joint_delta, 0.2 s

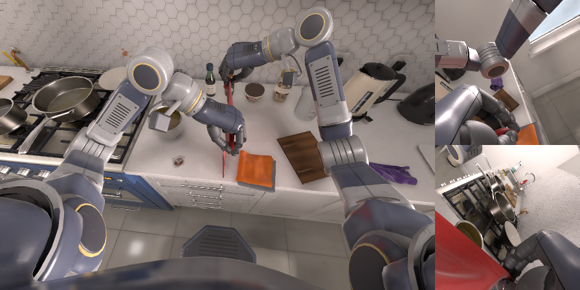R joints 14 65 -34 80 77 -86 -52, 547 12 727, 29 28 -91, -7 96 27, 0, tips 15 45 122, 24 53 125, 7 54 125, -10 43 56, -22 42 51. L joints 32 63 -55 116 95 -87 -7, 318 -3 699, -16 -18 -97, -7 98 -17, 0, tips 18 -48 121, 24 -56 126, 6 -50 123, -10 -43 56, -22 -42 51. Torso joints 680. Base. Head 6 57. Camera 104 7 1051, 54 5 -84, 10 -100 0

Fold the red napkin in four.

R500500500499500500500500t503515493i498492497m498492495r500500500l500500500 Lt499489495i498512495m500504497r500500500l501501501 B500500500
